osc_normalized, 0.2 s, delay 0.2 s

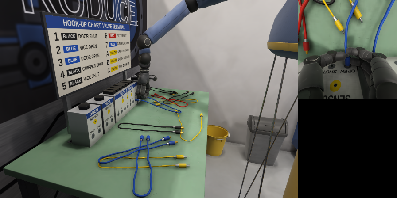R 667 -564 882, 3 -3 -100, 45 89 -1, 3, tips 0 -15 159, 15 5 159, -15 16 160. Base. Camera 673 596 1287, -3 -94 -33, -100 3 0

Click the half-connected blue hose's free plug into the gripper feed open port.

[0.019, -0.006, -0.005, 0.000, 0.000, 0.000, 1.00, 0.000, 0.000, 0.000, 0.000, 0.000, 0.000, 0.000, 0.000, 0.000, 0.000, 0.000, 0.000]
